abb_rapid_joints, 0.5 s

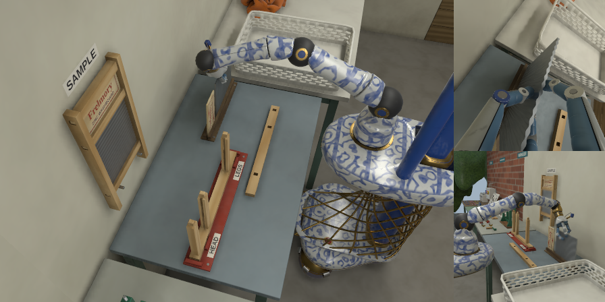R joints 9 63 34 48 -71 90 -158, 686 -123 189, 0 -68 -74, -100 0 0, 21, tips 0 1 143, 21 17 147, -22 16 147. Torso joints 574. Base. Camera 302 1061 1291, 18 -57 -80, -96 -28 -1
MoveAbsJ [8.7,62.5,33.8,48.3,-71.1,90.4,-158.2], vmax, fine, tool0;
g_MoveTo 20.7;
Set_thumb [0.0,0.8,142.7];
Set_index [21.1,16.9,146.5];
Set_middle [-21.7,16.5,146.6];
Set_torso [574.0];
Set_base [0.0,0.0,0.0];

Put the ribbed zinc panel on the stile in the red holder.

MoveAbsJ [8.7,58.6,34.0,47.0,-68.7,93.4,-156.5], vmax, fine, tool0;
g_MoveTo 22.2;
Set_thumb [0.0,19.9,126.7];
Set_index [18.4,0.5,142.8];
Set_middle [-18.9,0.1,143.3];
